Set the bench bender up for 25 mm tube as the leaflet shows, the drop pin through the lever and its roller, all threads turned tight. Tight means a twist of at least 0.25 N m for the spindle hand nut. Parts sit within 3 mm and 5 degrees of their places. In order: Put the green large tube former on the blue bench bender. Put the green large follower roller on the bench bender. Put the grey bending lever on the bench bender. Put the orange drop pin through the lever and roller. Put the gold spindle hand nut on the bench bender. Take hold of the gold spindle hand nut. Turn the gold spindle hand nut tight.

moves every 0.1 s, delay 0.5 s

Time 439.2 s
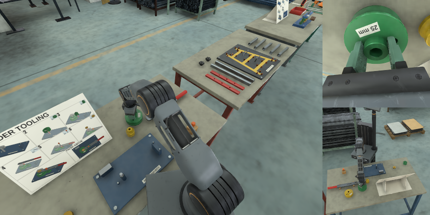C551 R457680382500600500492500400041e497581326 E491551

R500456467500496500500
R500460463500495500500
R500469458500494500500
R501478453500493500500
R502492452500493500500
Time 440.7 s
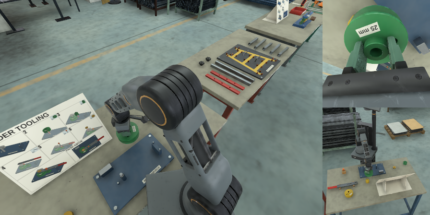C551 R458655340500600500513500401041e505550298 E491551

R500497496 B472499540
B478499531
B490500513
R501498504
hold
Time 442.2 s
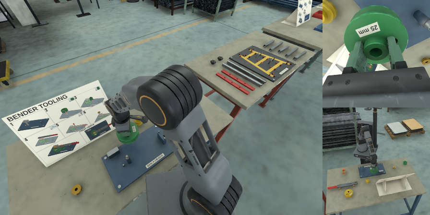C551 R458655340500600500513500401041e505550298 E491551

R501488481500524500500
R501489478500527500500
R502491476500530500500
R502495476499531500500
R502498476499531500500
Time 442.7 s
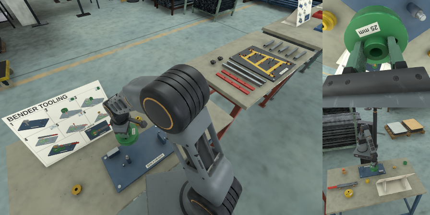C551 R459651334500600500486500401041e508546293 E491551

R502502477500529500500
R502503479500526499500
R502505483499521499500
R501505486500517500500
R502505490500513500500
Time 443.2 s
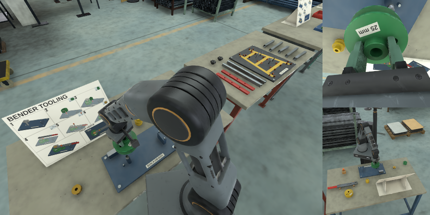C551 R459648322500600499436500424041e511543286 E491551

R501503493500509500500
R501501496
hold
hold
hold
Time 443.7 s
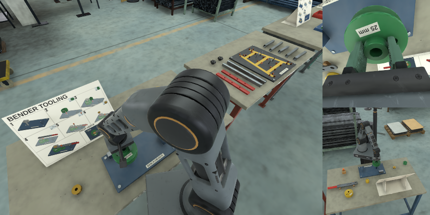C551 R460652313500600500413500451041e511542283 E491551

R500502501
R500506501500501501500
R500508501
R500507500
R500507500
R501507500
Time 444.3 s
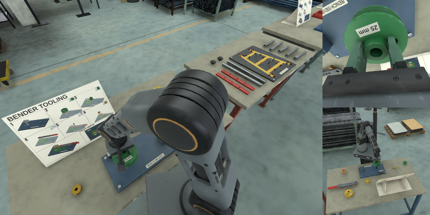C551 R460653312500600499410500456041e511542283 E491551

R501506500
R501506499
R500507499
R500507500
R500508500
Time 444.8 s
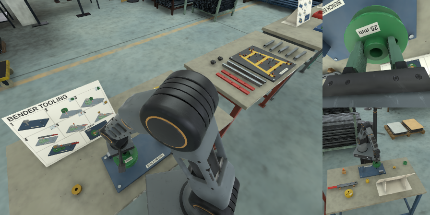C551 R460658312500600499410499457041e508544285 E491551

R500510500
R500513500
R500514500
R500513500
R500510500
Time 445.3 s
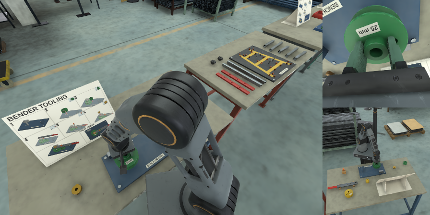C551 R460663312500600499410499457041e504546287 E491551

R500508500
R500508500
R500508500
R500507500
R500503500
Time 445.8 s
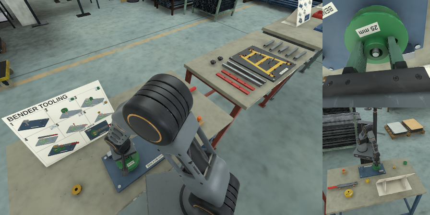C551 R460671312500600499410499457041e500550290 E491551

hold
R500499500499500500500
hold
hold
R500498500500500500500
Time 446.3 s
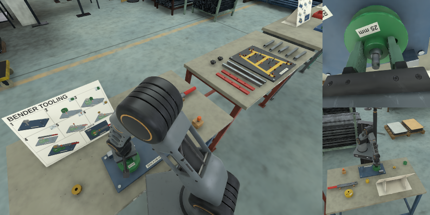C551 R460676312500600500410499457041e496553292 E491551

hold
hold
hold
R500500500500500500519
hold
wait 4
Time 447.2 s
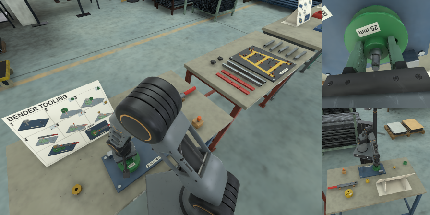C551 R460676312500600500410500457041e496553292 E491551

hold
hold
E504505
E518523
E535546
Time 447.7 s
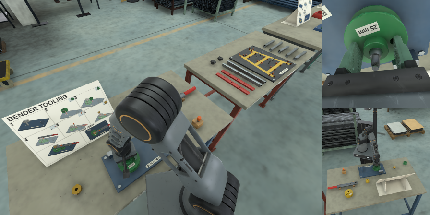C551 R460676312500600500410500457060e496553292 E491551

E545560
E539553
hold
hold
hold
hold
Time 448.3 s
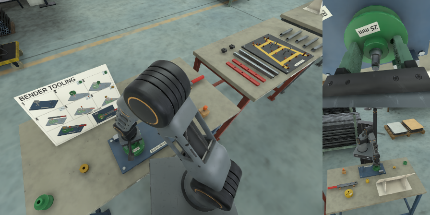C557 R467674317500600500406500465060e501551294 E497557

hold
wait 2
R500490500
R500479500499500500492
R499470499500499501500
R497466498501496501500
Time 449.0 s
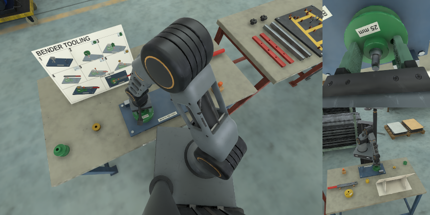C566 R477672323500600500403500475060e508549296 E503566

R491465495503490502500
R485467492505485503500
R480468489508479504500
R477468487509475505500
R476470485510472505500
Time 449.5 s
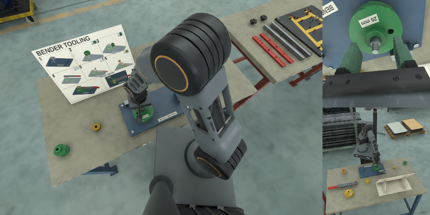C566 R476662323499600500403499474060e512544292 E503566

R475473483511470504500
R476476481511470504500
R477477480511470503500
R479480480511470501500
R480483480510470499500
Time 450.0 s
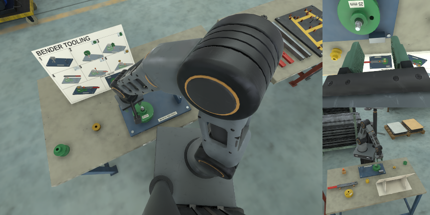C566 R466643316488599512423499436052e523536277 E503566

R481487479510470496500
R481489479510469494500
R479493480510470494500
R477496481510470494500
R474500482510470493500
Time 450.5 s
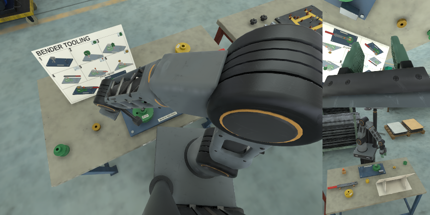C566 R454632307476595522465512407052e528534271 E503566

R469503483510470493500
R464507485510471493500
R460510486511471494500
R457514485511470493500
R455517485511471491500
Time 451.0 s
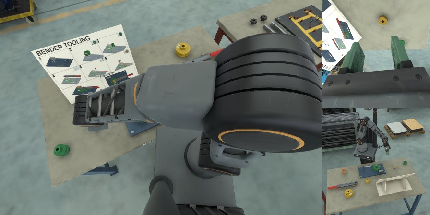C566 R441627295473593526529533410052e523534268 E503566

R454521486510472489500
R454525486509473487500
R455528486508475486500
R456529486507477486500
R458532487506478485500
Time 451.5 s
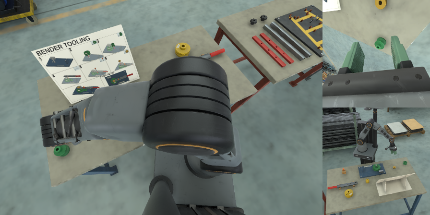C566 R419634286471591529576540449052e504543267 E503566

R461533488505480485500
R466534489504483487500
R472532491503486490500
R480526494502490493500
R487519497501493495500
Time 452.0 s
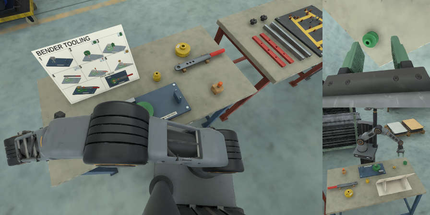C566 R394649279483593532598520495052e479566264 E503566

R493510498
R498504499
R500500500
hold
hold
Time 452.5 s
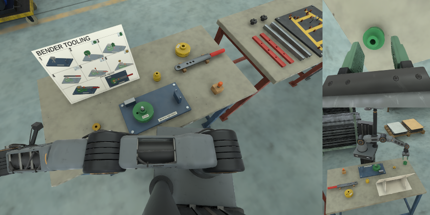C566 R381663274493594534598501520052e467597261 E503566

hold
R499501501500497500500
R498503502501493500500
R497505503501490500500
R496505503500487500500
R496505503500486500500
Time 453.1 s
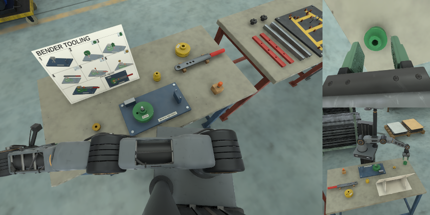C566 R380664274493594534598500520052e466599261 E503566

R497506503500488500500
R498507502500491500500
R499508501500494500500
R500510500500496500500
R500510500
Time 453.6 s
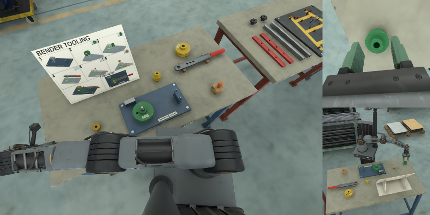C566 R378667275487594533593500537052e467597262 E503566

R501510499
R501509499
R500506499
hold
hold
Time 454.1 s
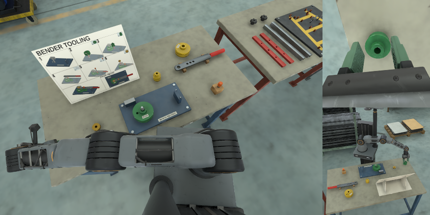C566 R378671276483594531587500549052e466598262 E503566

R501500500500500500460
R501500500500500500460
R500500500500500500460
hold
R500501501500500500460
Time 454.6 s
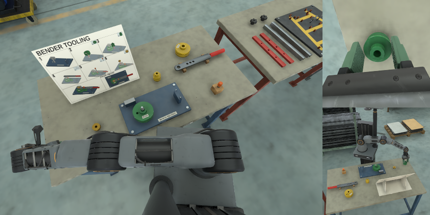C566 R378674275483594531587500549052e466600262 E503566

R500501501500500500460
hold
hold
R500499500
R501491500
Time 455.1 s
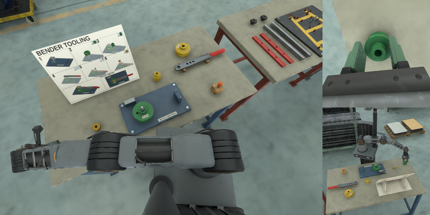C566 R378674275483594531587500549041e466600262 E503566

R503480501
R511468503500501500500
R521461507
R528458509500501500500
R533458511500502500500
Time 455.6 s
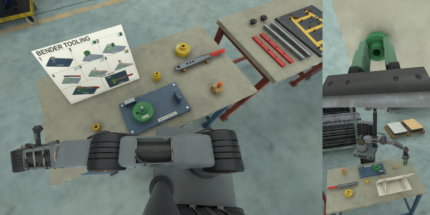C566 R378674276483594531587500549027e466600262 E503566

R537461512
R540463513500502499500
R542465513500503499500
R542467513500503499500
R543469514500503500500
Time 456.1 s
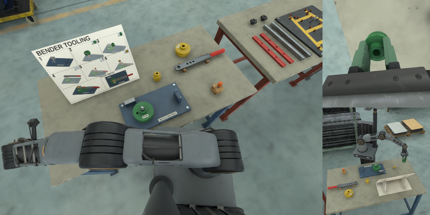C566 R388656279483593531588500548027e475572264 E503566

R545470514500503500500
R546473514500504499500
R546475515500505499500
R547477516500505499500
R548479518500506499500
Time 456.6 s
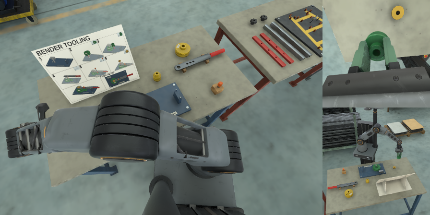C566 R407638285484594532590500544027e490553266 E503566

R549483522500507499500
R548487526500508499500
R544494530501510500500
R542502534501512500500
R540510535500512499500
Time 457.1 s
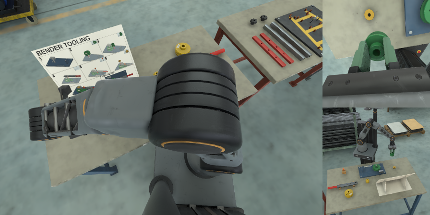C566 R435624294487594533593500537027e517536268 E503566

R539516535500512499500
R539522533501513500500
R538526530501513500500
R538529527500513499500
R538532525500512499500
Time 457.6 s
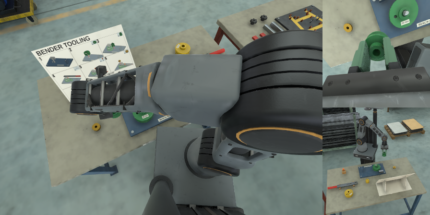C566 R457620308492593535598500522027e531533268 E503566

R537535521501512500500
R535537517501511500500
R531538514500510500500
R526536511500508500500
R519530507500506499500
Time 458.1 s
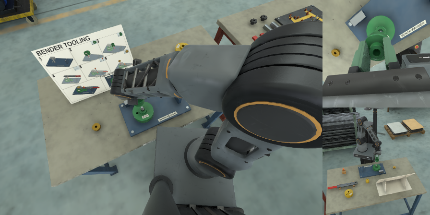C566 R478633324501594535600500499027e532533271 E503566

R513521504500504500500
R506511502
R502503501
hold
hold
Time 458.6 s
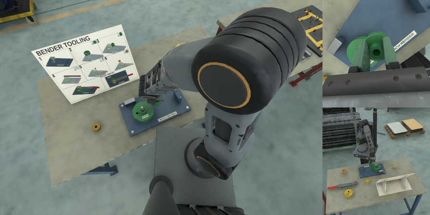C566 R496654333508594534598500479027e524537285 E503566

R498506498
R496513497501500499500
R497517498
R499518498
R499515499
